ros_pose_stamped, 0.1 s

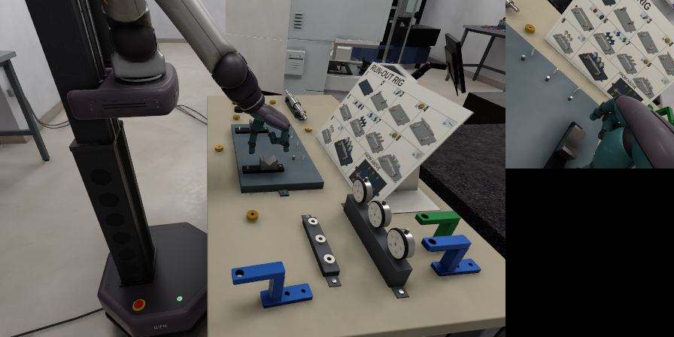R 378 -255 958, -2 -1 -100, 100 4 -2, 55, tips 15 -1 124, 15 93 127, 6 44 74, -10 41 66, -22 39 59. Base. Camera 197 -904 1331, 17 82 -55, 98 -18 4
pose: {position: {x: 0.3782, y: -0.2553, z: 0.9582}, orientation: {x: -0.691, y: -0.722, z: 0.010, w: 0.004}}
gripper: {position: 0.0547}
thumb: {thumb_x: 0.0152, thumb_y: -0.0013, thumb_z: 0.1244}
index: {index_x: 0.0148, index_y: 0.0932, index_z: 0.1266}
middle: {middle_x: 0.0059, middle_y: 0.0436, middle_z: 0.0745}
ring: {ring_x: -0.0101, ring_y: 0.0407, ring_z: 0.0661}
little: {little_x: -0.0216, little_y: 0.0389, little_z: 0.0595}
base: {forward: 0.0000, left: 0.0000, turn_left: 0.000}

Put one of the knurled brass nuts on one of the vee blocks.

pose: {position: {x: 0.3649, y: -0.2830, z: 0.9691}, orientation: {x: -0.732, y: -0.681, z: 0.009, w: 0.003}}
gripper: {position: 0.0429}
thumb: {thumb_x: 0.0152, thumb_y: 0.0110, thumb_z: 0.1242}
index: {index_x: 0.0148, index_y: 0.0859, index_z: 0.1252}
middle: {middle_x: 0.0061, middle_y: 0.0432, middle_z: 0.0750}
ring: {ring_x: -0.0102, ring_y: 0.0409, ring_z: 0.0661}
little: {little_x: -0.0217, little_y: 0.0385, little_z: 0.0598}
